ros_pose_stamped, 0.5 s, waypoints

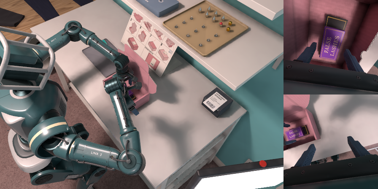R 406 -184 1011, 34 0 -94, 0 -100 0, 88. L 483 32 862, 0 1 -100, -99 -11 0, 75. Base. Camera 121 -731 1965, 31 49 -81, 85 -53 0
right_pose: {position: {x: 0.4062, y: -0.1840, z: 1.0111}, orientation: {x: 0.985, y: 0.001, z: 0.170, w: 0.001}}
right_gripper: {position: 0.0883}
left_pose: {position: {x: 0.4830, y: 0.0325, z: 0.8617}, orientation: {x: -0.744, y: 0.668, z: 0.001, w: 0.003}}
left_gripper: {position: 0.0754}
base: {forward: 0.0000, left: 0.0000, turn_left: 0.000}

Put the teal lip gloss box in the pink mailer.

right_pose: {position: {x: 0.4064, y: -0.1839, z: 1.0109}, orientation: {x: 0.985, y: 0.001, z: 0.170, w: 0.001}}
left_pose: {position: {x: 0.4731, y: 0.0649, z: 0.9236}, orientation: {x: -0.741, y: 0.671, z: 0.001, w: 0.002}}
